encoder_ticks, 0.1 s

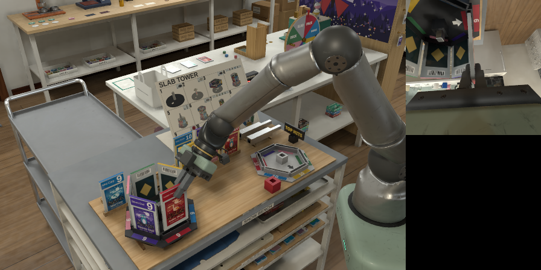R joints -27 29 -35 117 91 46 60, 597 94 1049, 49 51 -71, -72 70 0, 7. Torso joints 586. Base. Camera 389 890 1741, 14 -84 -53, -99 -15 -2
1744,2378,1646,3376,3085,2577,2729,7,586,0,0,2048

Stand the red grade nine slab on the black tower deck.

1744,2389,1652,3374,3102,2571,2721,7,586,0,0,2048
